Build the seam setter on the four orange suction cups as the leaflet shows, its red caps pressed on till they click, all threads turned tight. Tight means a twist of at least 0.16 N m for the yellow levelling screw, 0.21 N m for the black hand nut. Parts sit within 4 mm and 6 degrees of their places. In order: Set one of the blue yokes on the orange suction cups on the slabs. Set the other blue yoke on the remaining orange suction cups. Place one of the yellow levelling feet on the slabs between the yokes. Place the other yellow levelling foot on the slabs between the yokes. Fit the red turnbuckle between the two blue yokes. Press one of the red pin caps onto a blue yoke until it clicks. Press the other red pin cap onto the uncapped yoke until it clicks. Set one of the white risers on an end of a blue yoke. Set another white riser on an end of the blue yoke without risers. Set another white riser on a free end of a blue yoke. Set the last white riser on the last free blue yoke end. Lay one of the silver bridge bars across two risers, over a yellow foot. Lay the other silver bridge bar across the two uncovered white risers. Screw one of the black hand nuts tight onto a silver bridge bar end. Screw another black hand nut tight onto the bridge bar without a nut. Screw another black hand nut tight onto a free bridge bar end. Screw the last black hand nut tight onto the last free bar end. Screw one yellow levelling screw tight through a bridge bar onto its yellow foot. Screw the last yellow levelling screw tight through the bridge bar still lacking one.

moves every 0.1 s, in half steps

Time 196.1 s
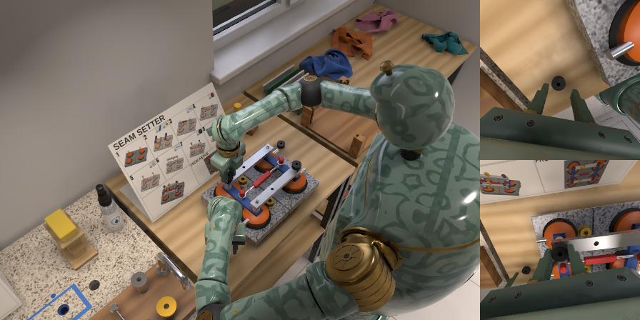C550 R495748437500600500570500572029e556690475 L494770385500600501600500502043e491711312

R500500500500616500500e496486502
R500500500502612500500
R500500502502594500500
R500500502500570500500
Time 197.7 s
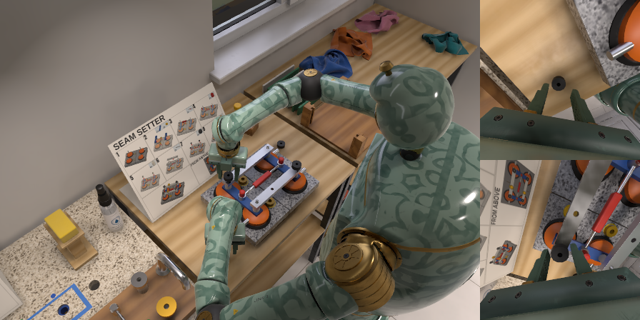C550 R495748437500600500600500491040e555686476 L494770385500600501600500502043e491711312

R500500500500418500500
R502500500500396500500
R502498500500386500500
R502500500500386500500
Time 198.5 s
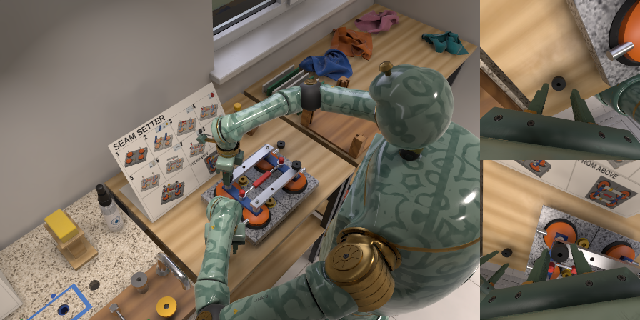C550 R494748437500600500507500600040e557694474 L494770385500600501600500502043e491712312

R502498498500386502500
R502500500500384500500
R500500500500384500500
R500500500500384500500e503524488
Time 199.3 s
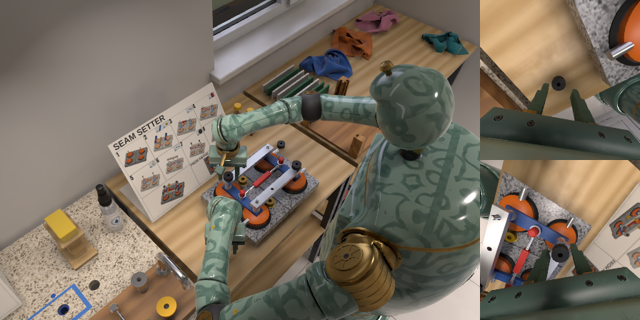C550 R495748437500600500400500491040e558702471 L494770385500600501600500502043e491711312

R502498500498386500500
R502500500500384500500e503520486
R500500498500384500500
R500500500500386502500
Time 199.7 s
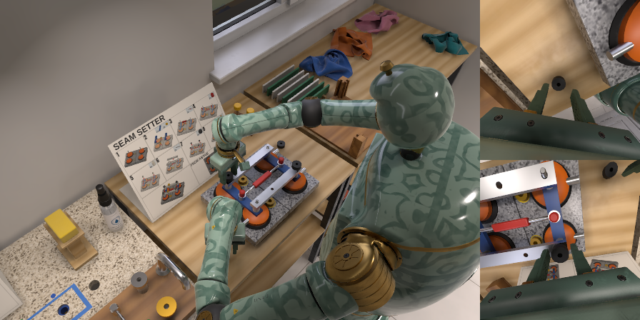C550 R495748437501600500443500418040e558706468 L494770385500600501600500502043e491711312

R500500500500386502500
R502498500500384500500e503520486
R502498500500384500500
R500500498498390500500
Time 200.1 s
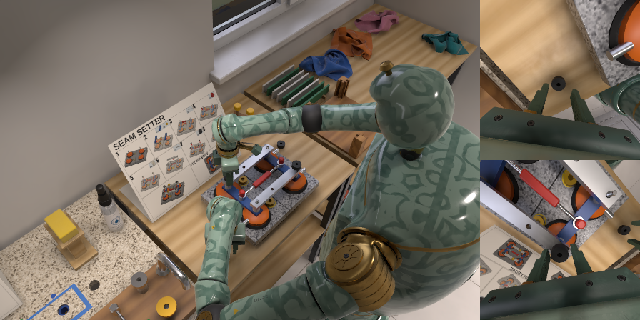C550 R495748437500600501526500403040e559710466 L494770385500600501600500502043e491711312

R500500498498408500500
R502500500500430500478
R502498500500462502500
R500498500500488502500
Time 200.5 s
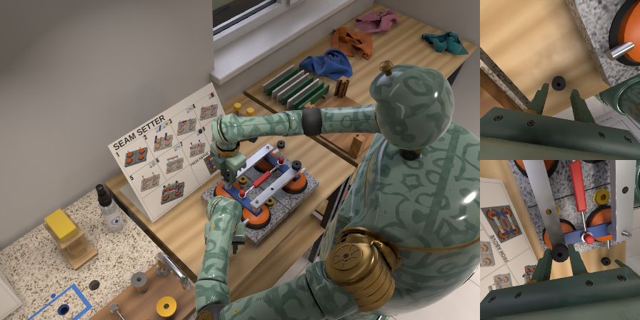C550 R495748437500600500571500429031e559711464 L494770386500600501600500502043e491711312

R502498498500498500500
R502498498500504500500
R502498498500528500500
R502498498500556500500
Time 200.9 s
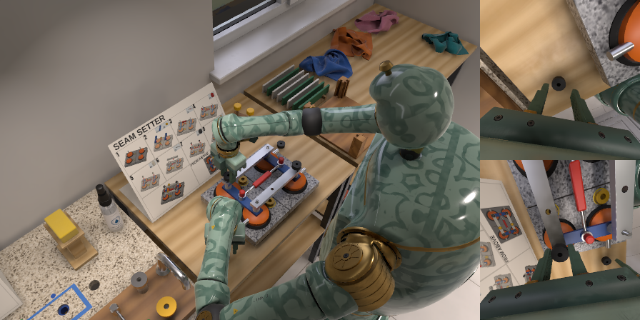C550 R495748437500600500566500425031e559711465 L494770386500600501600500502043e491711312

R502498498500584500500e499492506
R502498498500604500500
R502498498502614500500
R502498498502616498500
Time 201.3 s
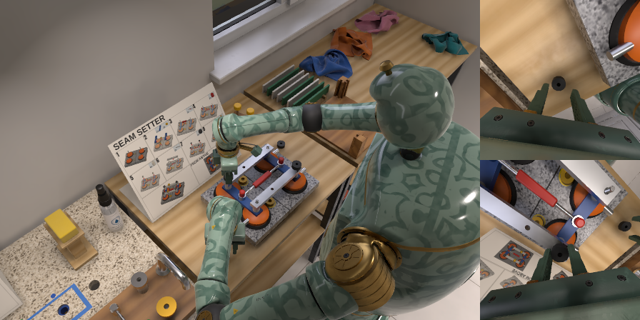C550 R495748437500600500499500400031e559708467 L494770386500600501600500502043e491711312

R502498498500616498500e497486510
R502498498500616500500
R502498498502614500500
R502498498502614498500
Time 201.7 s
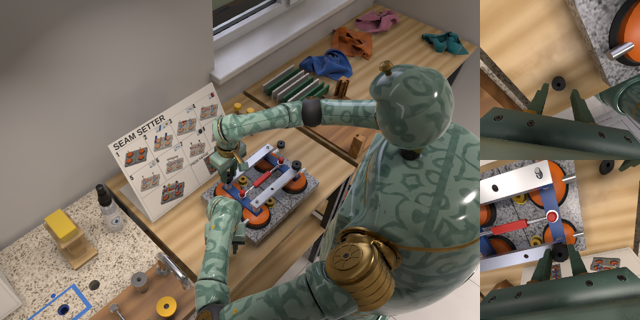C550 R495748437500600500423500436030e558705470 L494770386500600501600500502043e491711312

R502498498500614498500
R502500498500614498500e497486506
R502500498500614498500
R502500498500614498500
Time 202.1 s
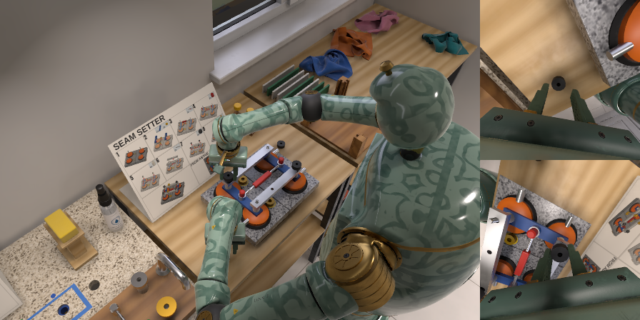C550 R495748437499600500401499517030e558701472 L494770385500600501600500502043e491711312

R502500498500616498500
R502500500500616498500
R502498500500614498500e496484504
R502498500500614498500
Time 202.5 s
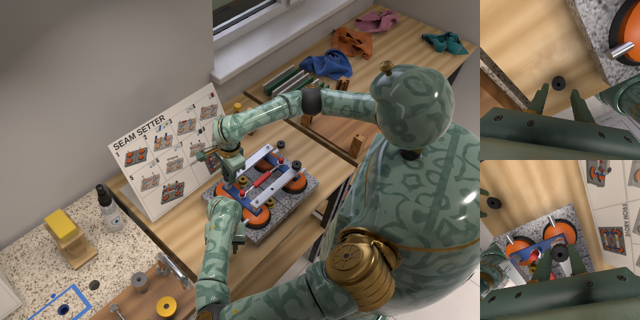C550 R495748437499600500449499586030e558697474 L494770385500600501600500502043e491711312

R502498500500616498500
R502498500500616498500
R502498500500614498500
R502498500500612500500
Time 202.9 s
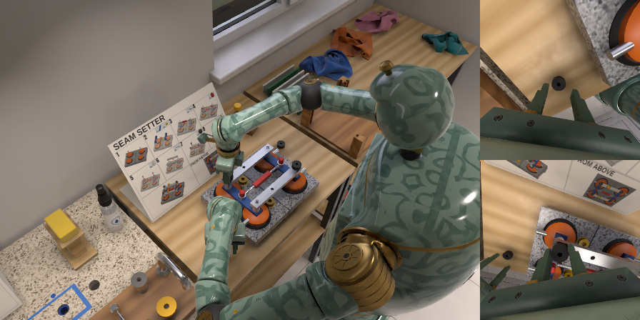C550 R495748437500600500532500595030e556693475 L494770385500600501600500502043e491711312

R500498500500594500500
R500498500500572500500e498494502
R500498500500542500500
hold
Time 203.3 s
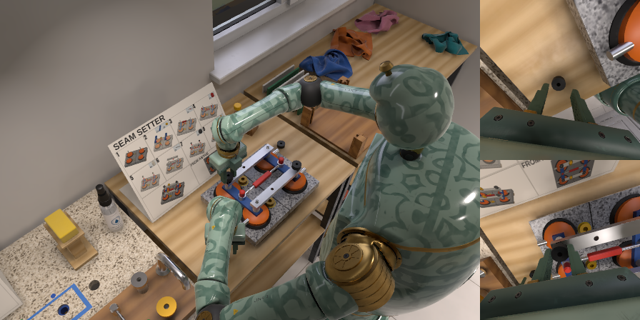C550 R495748437500600500575500567029e556691475 L494770385500600501600500502043e491712312

hold
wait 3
R500498502
hold
hold
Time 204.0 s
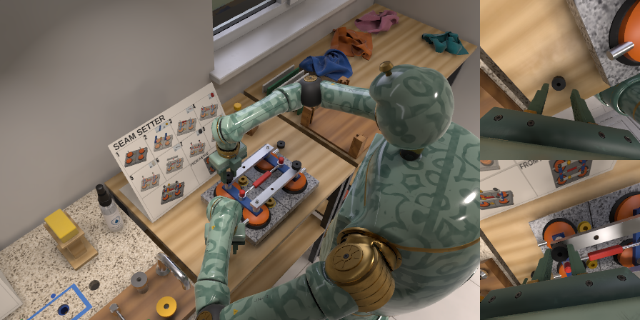C550 R495748437500600500575500566029e556691475 L494770385500600501600500502043e491712312

R500498502502536500500
R500498502502568500500
R500498502502582500500
R502498500500582500500
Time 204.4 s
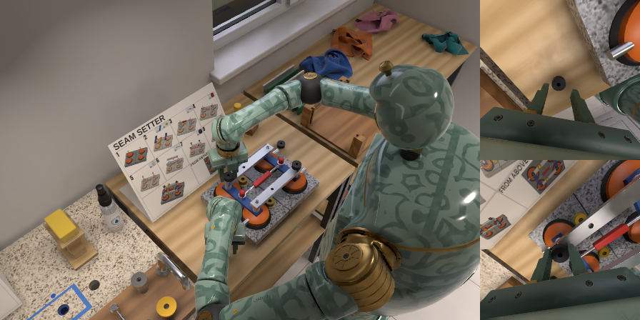C550 R494748437500600500597500526032e556688476 L494770385500600501600500502043e491712312

R502498500500582500500
R502498500502576500500
R502498500500548500500
R502498500500516498500
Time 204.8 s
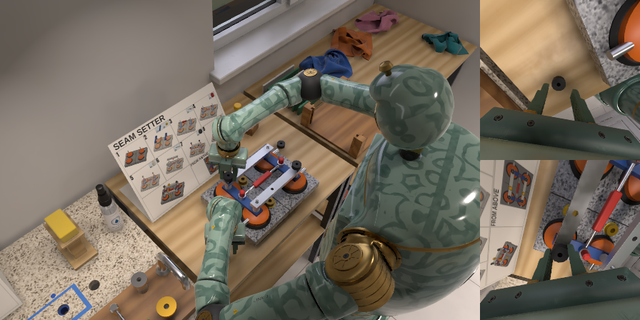C550 R495748437500600500599500484029e555685476 L494770385500600501600500502043e491712312

hold
R500498500500502500500
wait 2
R502498500500502500512
hold
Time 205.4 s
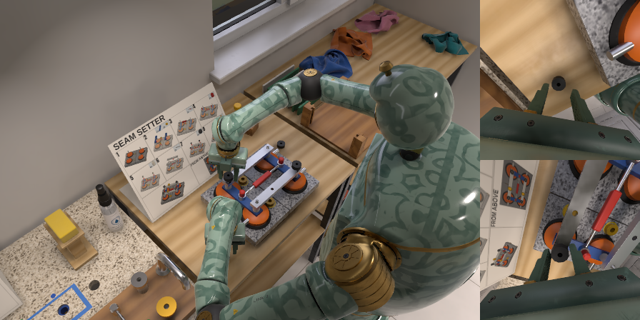C550 R495748437500600500599500483041e555685476 L494770385500600501600500502043e491712312

hold
R500498500
hold
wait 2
R502474500
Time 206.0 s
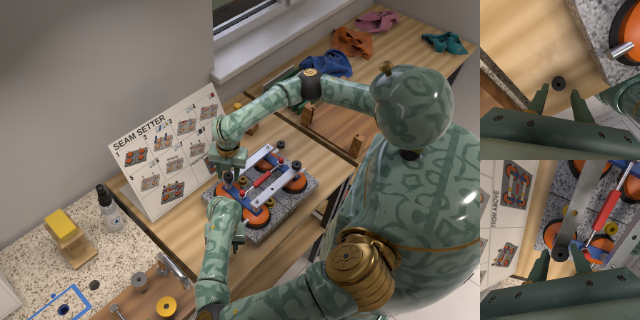C550 R495748437500600500598500483041e555685476 L494770385500600501600500502043e491712312

R504452504500496500500
R520448524500474500500
R536458547500450500503e538492545
R548480562500438500500
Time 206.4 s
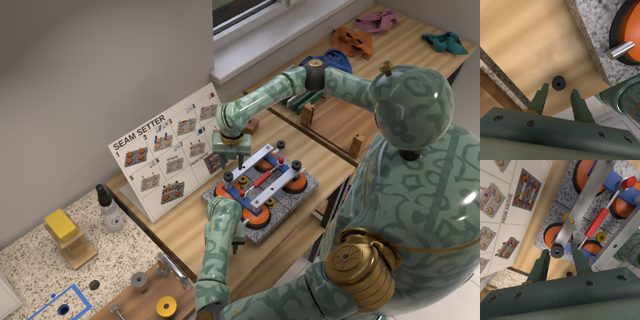C550 R498738442499600500600501502041e560680482 L494770385500600501600500502043e491711312

R552502567500432498500
R555512569500428498500
R555512569500428500500
R553510569500430500500
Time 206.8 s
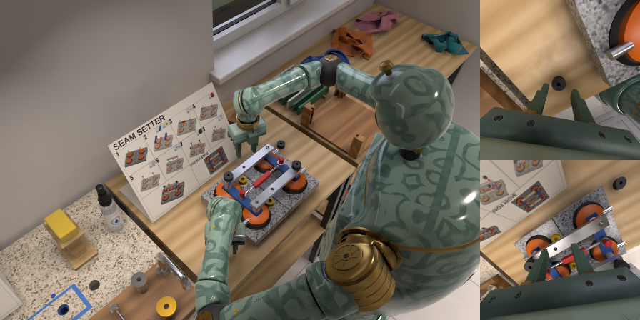C550 R510739458499600500585501552044e574685493 L494770385500600501600500502043e491711312

R553510569500430500500
R553510569500430500500e569524530
R553512569500428498500e569524526
R552512567502428498500
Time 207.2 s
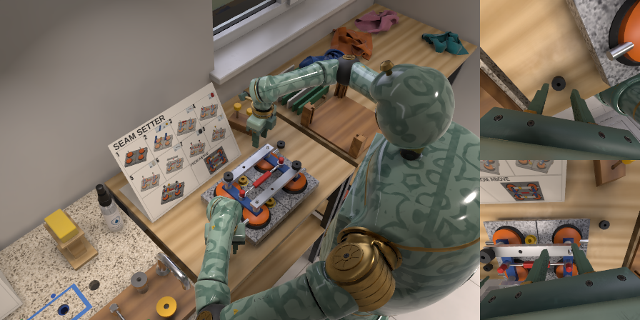C550 R521742473499600500547500588044e589690500 L494770385500600501600500502043e491711312

R552510567502430500500
R553508569500430500500
R553510569500428500500
R553516569500428500500
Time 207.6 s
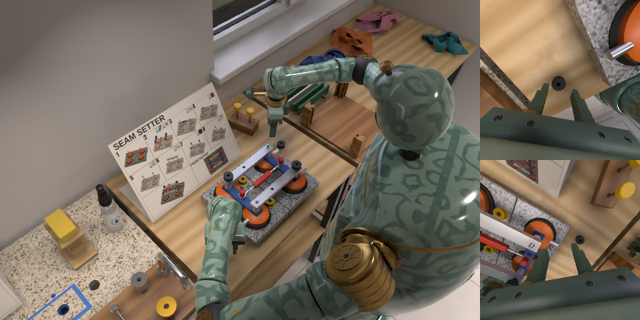C550 R533744488499600500495500600044e604691504 L494770385500600501600500502043e491711312

R552522565500432500500
R543544556502440500500
R534566545502452502500
R521582526500472502500
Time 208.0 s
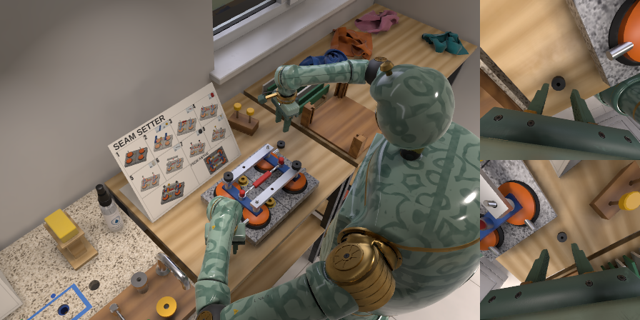C550 R543754501499600500452499588044e615695504 L494770385500600501600500502043e491711312

R507584509500490500500
R500568500
R500546498
R502522500
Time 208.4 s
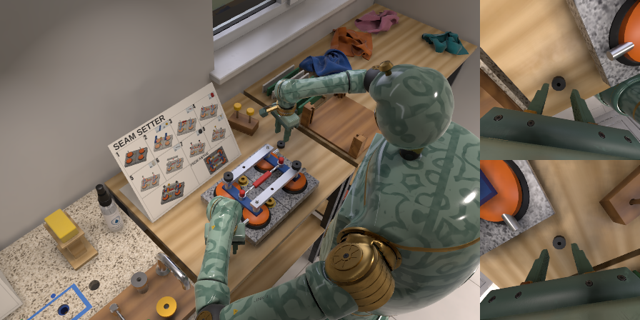C550 R544768502500600500448500586044e615701502 L494770385500600501600500502043e491711312

R502506500
R500500498
hold
hold
hold
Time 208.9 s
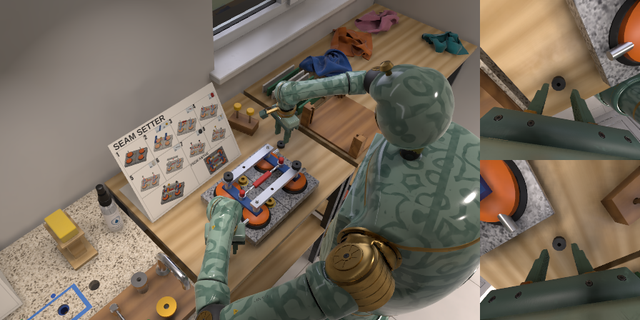C550 R544769502500600500448500586044e615701502 L494770385500600501600500502043e491711312

R500514498
R500530496
R502540498502500500500
R502542500
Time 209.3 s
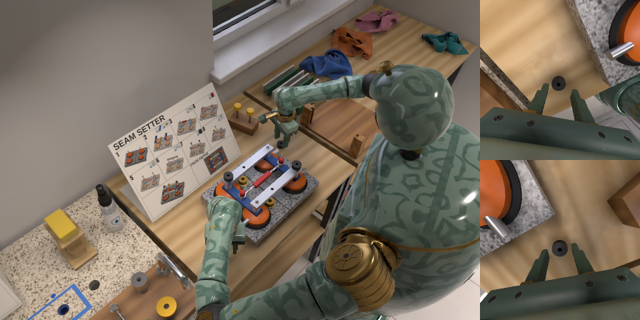C550 R544776502500600501448499586044e615704500 L494770385500600501600500502043e491711312

R502534500
R500518500
hold
R502502500
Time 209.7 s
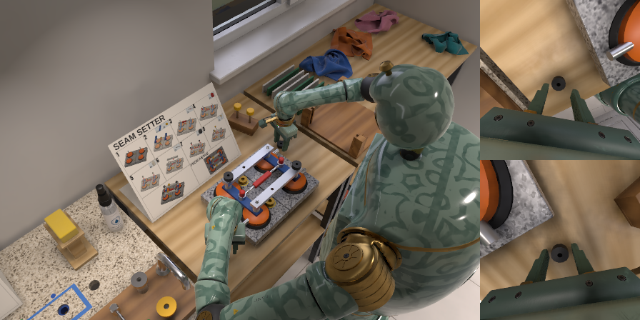C550 R544780502500600501448499586044e614706499 L494770385500600501600500502043e491711312

R502500500500500500480
hold
R500498500
hold
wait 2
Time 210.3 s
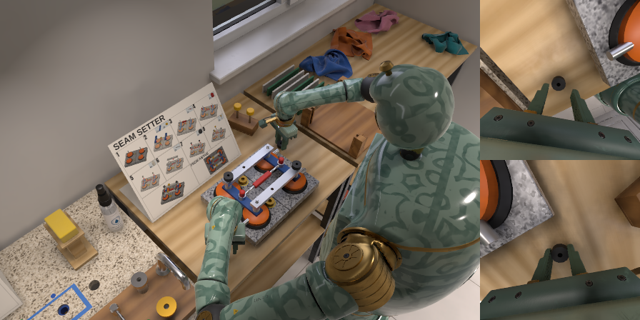C550 R544780502500600501448499586029e614706499 L494770385500600501600500502043e491711312

R500476498500496500500
R497450494500490500500
R490426481500466500500
R483414467500440500500
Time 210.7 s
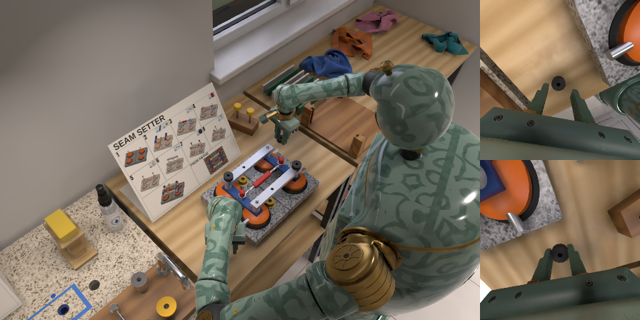C550 R542768499499600501433499575029e614702501 L494770385500600501600500502043e491711312

R480422460500424500500
R478434456500414498500
R476442454500408498500
R476444454500408500500
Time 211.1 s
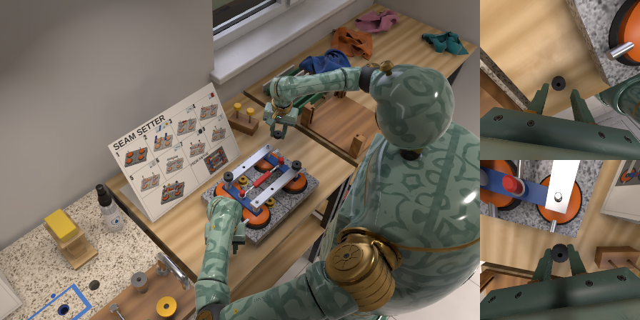C550 R537754490499600501402499518029e610699502 L494770385500600501600500502043e491711312

R477444452498410500500
R477444452498410500500
R476444454500410500500
R476446454500410500500
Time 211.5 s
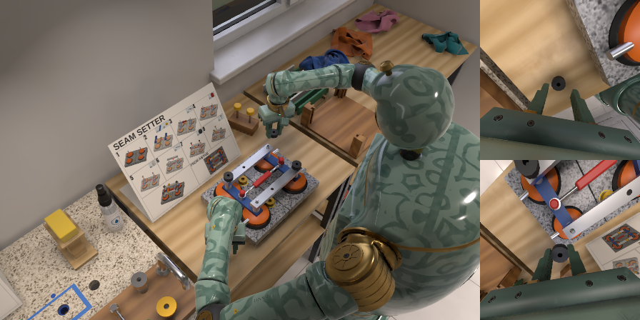C550 R532742479499600501412500452029e602696502 L494770385500600501600500502043e491711312

R478448454500412500500e455496490
R478456458500418500500
R485482469500440500500
R493506485500466500500
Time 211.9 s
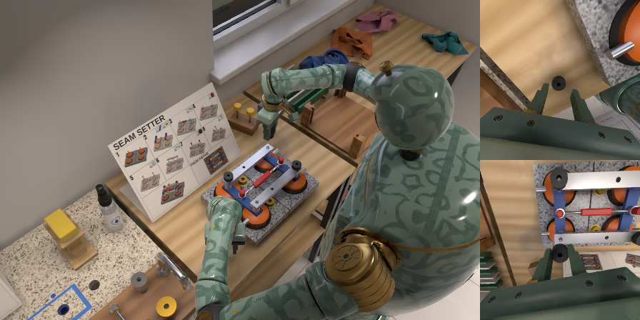C550 R528735472499600501446500416029e593696500 L494770385500600501600500502043e491711312

R497512494500486500500
hold
hold
hold
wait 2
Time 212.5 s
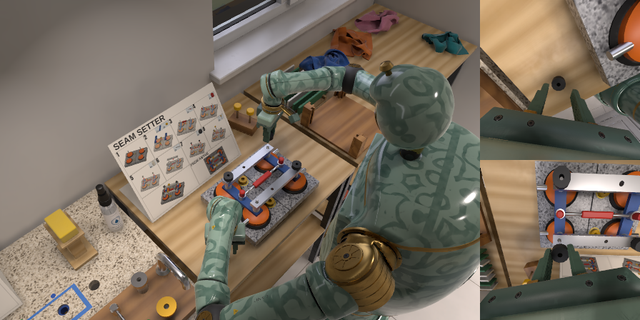C550 R527736471499600501452500412029e593697499 L494770385500600501600500502043e491711312

R502512500
R504526500
R502534500
R500534500
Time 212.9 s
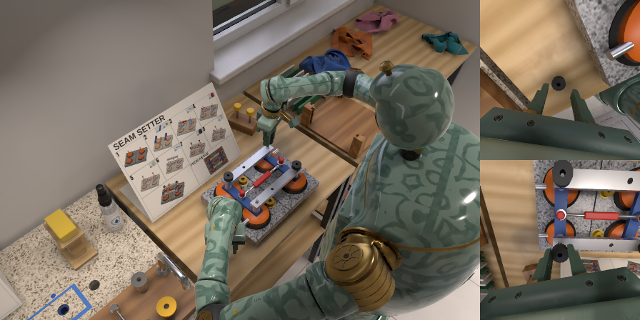C550 R528742471499600501452500412029e594700498 L494770385500600501600500502043e491711312

R500526500
R502518498
hold
hold
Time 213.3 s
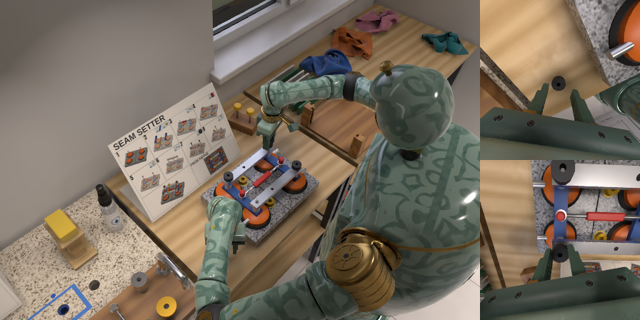C550 R528746471499600501452500412029e595703497 L494770385500600501600500502043e491712312

hold
R500506500
R500510500500504500500
R500506500500524500500
R500504500500552500500
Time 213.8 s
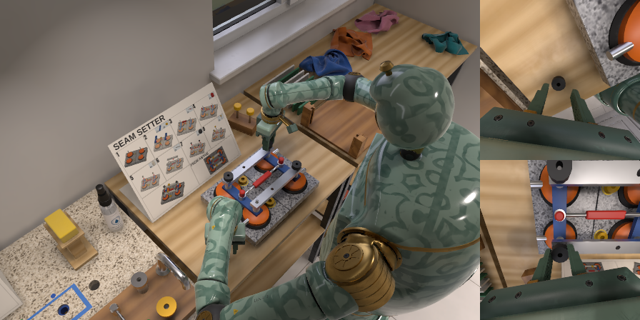C550 R528747471499600501445500416029e595703497 L494770385500600501600500502043e491711312

R500504500500580500500e500492504
R502504500500600500500
R502502500500610500500
R502502500500612500500
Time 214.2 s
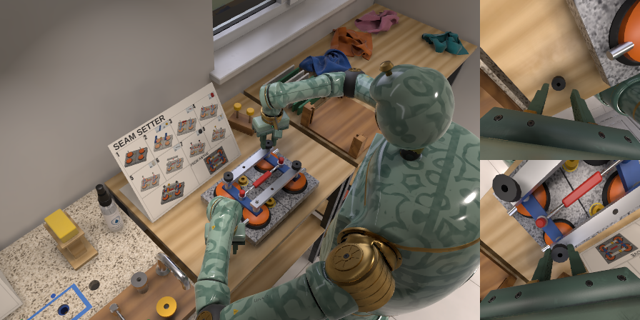C550 R528747471499600501404499471029e595700499 L494770385500600501600500502043e491712312

R502502500500612500500e500488504
R502502500500612500500
R502502500500612500500
R502502500500612500500
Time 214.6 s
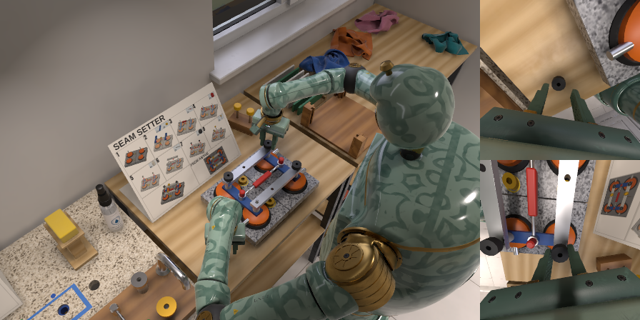C550 R527747471499600501415499552029e594697500 L494770385500600501600500502043e491711312

R502502500500610500500
R502502500500610500500
R504502500500610500500
R504502500500612500500
